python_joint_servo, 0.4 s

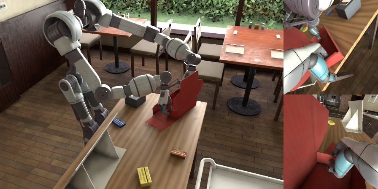R joints 42 4 -34 79 -23 -114 131, 729 -125 31, 36 -9 -93, -24 -97 0, 0, tips 26 50 132, 28 69 134, 9 56 79. L joints 76 28 -75 61 95 -69 -89, 801 143 65, 22 12 -97, 32 93 19, 38, tips 22 -22 154, 21 -107 155, 8 -55 96. Torso joints 549. Base. Camera 1057 -1508 1111, -30 78 -54, 94 35 -1
right.servo_j([0.728, 0.065, -0.600, 1.386, -0.402, -1.983, 2.283])
right.gripper.move(0.000)
right.move_thumb(0.026, 0.050, 0.132)
right.move_index(0.028, 0.069, 0.134)
right.move_middle(0.009, 0.056, 0.079)
left.servo_j([1.328, 0.496, -1.311, 1.059, 1.657, -1.207, -1.550])
left.gripper.move(0.038)
left.move_thumb(0.022, -0.022, 0.154)
left.move_index(0.021, -0.107, 0.155)
left.move_middle(0.008, -0.055, 0.096)
torso.move(0.549)
base.move(0.000, 0.000, 0.000)

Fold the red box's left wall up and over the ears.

right.servo_j([0.724, 0.064, -0.594, 1.374, -0.398, -1.974, 2.290])
right.move_thumb(0.029, 0.068, 0.122)
right.move_index(0.032, 0.051, 0.123)
right.move_middle(0.009, 0.055, 0.079)
left.servo_j([1.350, 0.493, -1.350, 1.090, 1.646, -1.204, -1.500])
left.gripper.move(0.053)
left.move_thumb(0.022, -0.013, 0.154)
left.move_index(0.021, -0.116, 0.155)
left.move_middle(0.008, -0.056, 0.099)
